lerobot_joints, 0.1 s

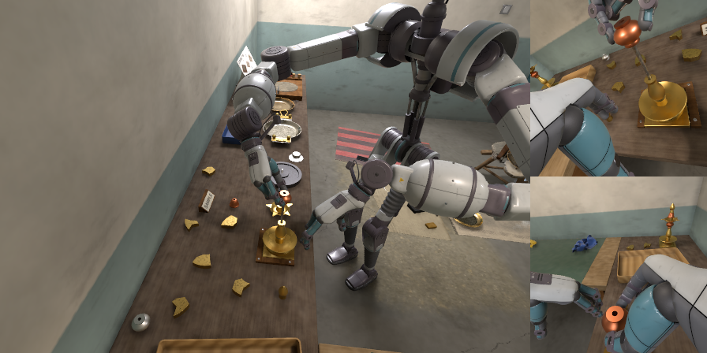R joints 88 19 -89 73 116 -46 -2, 707 190 249, -47 36 -80, 61 79 0, 24, tips 21 26 153, 22 86 155, 9 55 79. L joints 43 63 -50 119 34 -65 54, 605 300 143, 0 0 -100, -100 0 0, 119, tips 22 14 152, 30 -130 154, 6 -130 154. Torso joints 550. Base. Camera 1062 763 839, -36 -70 -61, -90 43 4
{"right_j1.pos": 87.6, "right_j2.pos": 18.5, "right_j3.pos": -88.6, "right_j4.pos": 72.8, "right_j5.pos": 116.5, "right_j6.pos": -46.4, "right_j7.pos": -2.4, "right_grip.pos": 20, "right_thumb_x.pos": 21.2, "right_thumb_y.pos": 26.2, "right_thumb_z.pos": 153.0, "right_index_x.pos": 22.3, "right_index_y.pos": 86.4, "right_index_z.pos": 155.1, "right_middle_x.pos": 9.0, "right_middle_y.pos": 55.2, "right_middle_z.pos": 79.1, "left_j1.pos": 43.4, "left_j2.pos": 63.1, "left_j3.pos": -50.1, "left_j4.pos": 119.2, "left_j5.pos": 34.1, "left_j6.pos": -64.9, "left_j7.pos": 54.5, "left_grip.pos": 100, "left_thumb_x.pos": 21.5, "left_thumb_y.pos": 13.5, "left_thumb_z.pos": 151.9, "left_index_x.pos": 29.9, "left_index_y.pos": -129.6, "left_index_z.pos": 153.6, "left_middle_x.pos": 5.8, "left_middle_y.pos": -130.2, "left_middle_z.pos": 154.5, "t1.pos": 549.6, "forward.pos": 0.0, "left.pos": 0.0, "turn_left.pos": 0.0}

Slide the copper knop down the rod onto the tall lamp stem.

{"right_j1.pos": 87.3, "right_j2.pos": 18.4, "right_j3.pos": -88.5, "right_j4.pos": 72.6, "right_j5.pos": 116.4, "right_j6.pos": -46.3, "right_j7.pos": -2.6, "right_grip.pos": 8, "right_thumb_x.pos": 23.6, "right_thumb_y.pos": 43.9, "right_thumb_z.pos": 149.2, "right_index_x.pos": 24.7, "right_index_y.pos": 68.0, "right_index_z.pos": 150.8, "right_middle_x.pos": 9.0, "right_middle_y.pos": 55.3, "right_middle_z.pos": 79.0, "left_j1.pos": 43.4, "left_j2.pos": 63.1, "left_j3.pos": -50.1, "left_j4.pos": 119.2, "left_j5.pos": 34.0, "left_j6.pos": -64.9, "left_j7.pos": 54.5, "left_grip.pos": 100, "left_thumb_x.pos": 21.5, "left_thumb_y.pos": 13.5, "left_thumb_z.pos": 151.9, "left_index_x.pos": 29.9, "left_index_y.pos": -129.6, "left_index_z.pos": 153.6, "left_middle_x.pos": 5.8, "left_middle_y.pos": -130.2, "left_middle_z.pos": 154.5, "t1.pos": 549.7, "forward.pos": -0.1, "left.pos": -0.1, "turn_left.pos": 0.0}
